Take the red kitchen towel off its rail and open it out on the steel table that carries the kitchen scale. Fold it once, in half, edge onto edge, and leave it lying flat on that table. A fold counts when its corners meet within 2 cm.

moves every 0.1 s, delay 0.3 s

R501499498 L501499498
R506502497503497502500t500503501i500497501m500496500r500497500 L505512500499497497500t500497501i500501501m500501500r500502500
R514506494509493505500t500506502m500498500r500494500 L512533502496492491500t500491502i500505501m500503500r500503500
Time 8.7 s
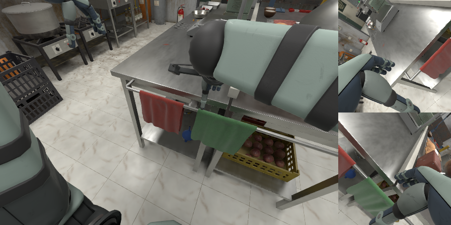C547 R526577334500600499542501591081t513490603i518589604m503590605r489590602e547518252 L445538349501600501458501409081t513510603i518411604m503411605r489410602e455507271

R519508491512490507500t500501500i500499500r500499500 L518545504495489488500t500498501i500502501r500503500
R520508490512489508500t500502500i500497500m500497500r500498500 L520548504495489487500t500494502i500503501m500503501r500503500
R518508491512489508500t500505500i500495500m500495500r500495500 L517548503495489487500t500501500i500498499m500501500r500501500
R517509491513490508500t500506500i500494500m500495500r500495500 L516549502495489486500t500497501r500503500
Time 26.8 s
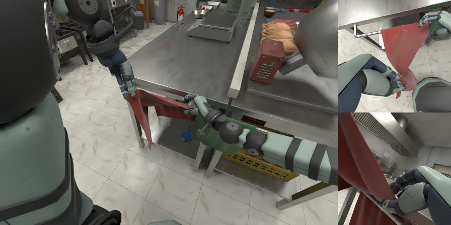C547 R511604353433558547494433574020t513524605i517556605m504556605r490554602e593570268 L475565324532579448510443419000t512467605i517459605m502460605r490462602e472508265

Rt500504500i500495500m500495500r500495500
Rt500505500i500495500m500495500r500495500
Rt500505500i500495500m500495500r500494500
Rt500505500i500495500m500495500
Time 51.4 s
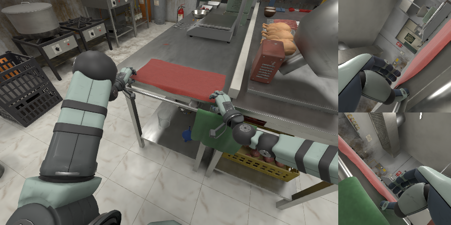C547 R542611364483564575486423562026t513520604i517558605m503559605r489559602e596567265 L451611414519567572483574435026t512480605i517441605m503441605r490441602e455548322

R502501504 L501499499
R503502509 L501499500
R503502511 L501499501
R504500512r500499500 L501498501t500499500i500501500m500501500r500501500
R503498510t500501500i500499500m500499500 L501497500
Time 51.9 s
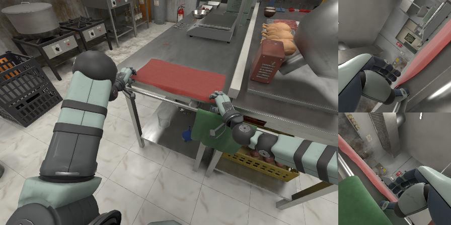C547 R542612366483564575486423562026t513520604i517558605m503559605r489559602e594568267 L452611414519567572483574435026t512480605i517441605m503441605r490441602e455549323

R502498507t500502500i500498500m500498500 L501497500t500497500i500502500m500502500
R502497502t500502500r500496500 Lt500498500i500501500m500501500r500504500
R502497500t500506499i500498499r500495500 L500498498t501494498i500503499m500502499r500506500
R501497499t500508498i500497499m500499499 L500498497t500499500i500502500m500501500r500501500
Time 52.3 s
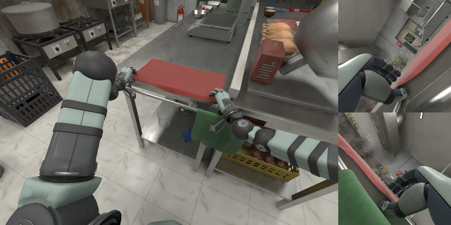C547 R543612371482564575486423562026t513520604i517558605m503558605r489558602e592569268 L452611415519567572483574435025t512479605i517442605m503442605r490442602e455548322

R500497498t499509498i500497499m500498499r500497500 L500498497t500496500i500505500m500505500r500502500
L499499497r500504500
R501498498 L499499497t500496500i500505500m500505500
Rt499505499r500499500 Lt500496500i500505500m500505500r500505500
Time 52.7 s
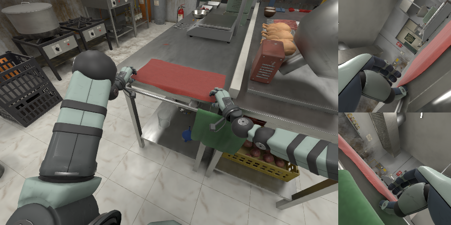C547 R543612372482564575486423563023t514521604i517555605m503557605r489554602e593569269 L452610415519567572483574435019t513475604i517444605m503444605r490446602e455548322

Ri500499500 Lt500496500i500505500m500505500r500505500
Rr500499500 Lt500496500i500505500m500505500r500505500
Rt499504499m500499500 Lt500496500i500505500m500505500r500505500
Ri500499500r500499500 Lt500496500i500506500m500505500r500505500
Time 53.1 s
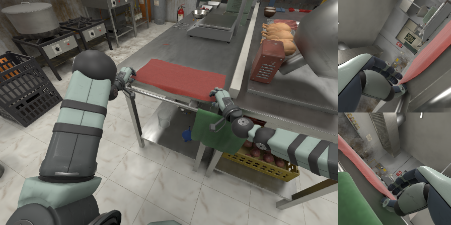C547 R543611371482564575486423563017t514525604i517553604m504555604r489552602e593568268 L451610414519567572483574435008t513471604i517451605m503450605r490451602e456548322

Lt500496500i500506499m500505500r500505500
Rt499504499 L501498498t500495500i500506498m500506500r500505500
Rt499504499i500499500m500499500r500499500 L502498498t500493499i500506498m500506499r500504500
Li500504499m500503499
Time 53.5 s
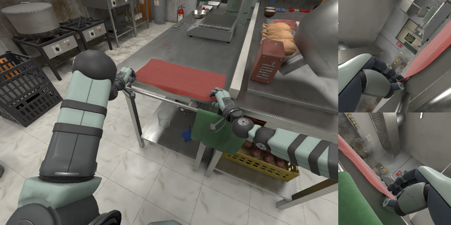C547 R543611371482564575486423563015t514526604i517553604m504554604r489551602e593568268 L452610414519567572483574435000t513468605i517455606m503456605r490456602e456548322

Lt501488496i499506498m501504498
Rt499504499 Li499507498
Lm501505498
hold
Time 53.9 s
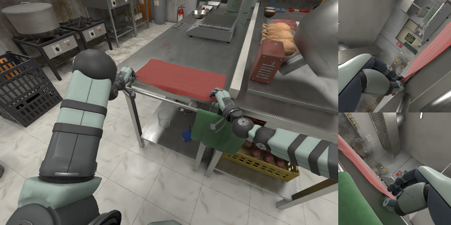C547 R543611371482564575486423563014t515526603i517551604m504554604r489550602e593568268 L452610414519567572483574435000t512468606i518457606m503459606r489461602e456548322

Lt501487496i499506498
Lt502486495i499507497
Lt502484495m500505497
Li499508497
Lt501488497i499506498m501504498
Lt501488496
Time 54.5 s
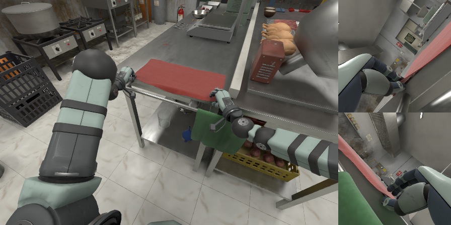C547 R543611371482564575486423563013t515527603i517551604m504553604r489550602e593568268 L452610414519567572483574435000t512468606i518458605m503459606r490461602e456548322

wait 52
R501498500
R501496501t498497501i500502501m500500501r500498500
Ri500499501m500497501r500495500
Ri500498501m500496501
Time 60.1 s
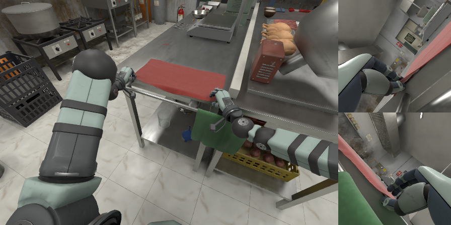C547 R543611371482564575486423563013t515527603i517551604m504553604r489550602e593568268 L452610414519567572483574435000t512468606i517458605m504458606r490461602e456548322

Ri500496500m500495500r500495500
Rt498500500i500495500m500495500r500495500
R501500499i500495500m500494500r500495500
Ri500495500m500495500r500495500
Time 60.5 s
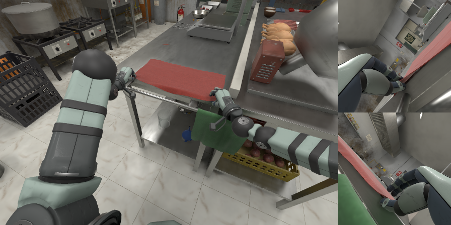C547 R543610372482564575486423562015t515523604i517551605m504551605r489546602e593568268 L452610414519567572483574435000t512468606i517458605m504458606r490461602e456548322

Ri500495500m500494500
Ri500495500m500494500
Ri500494499m500494500
Rt498505499i500497499m500499499
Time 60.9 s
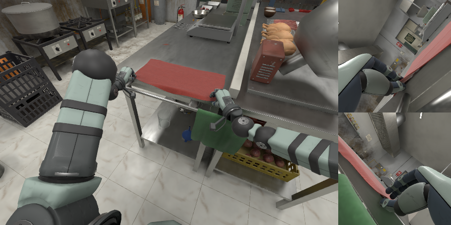C547 R543610371482564575486423562009t515523605i517545606m504544606r489540602e593568268 L452610414519567572483574435000t512468606i517458605m504458606r490461602e456548322

Rt499511498i500496498m500498498
hold
hold
hold
